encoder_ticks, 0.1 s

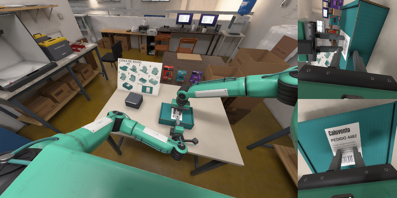R joints 99 19 -127 93 98 -56 68, 589 -81 86, 1 0 -100, 2 -100 0, 30. L joints 49 6 -101 102 -25 -101 8, 516 -84 81, 96 2 -29, -29 0 -96, 31. Torso joints 747. Base. Camera 133 19 679, 67 16 -73, 24 -97 0
3178,2259,608,3103,3161,1410,2824,30,2611,2121,898,3208,1762,902,2138,31,747,0,0,2048

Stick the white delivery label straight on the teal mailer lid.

3157,2279,628,3143,3126,1395,2859,30,2611,2122,897,3202,1760,906,2140,30,749,0,0,2048
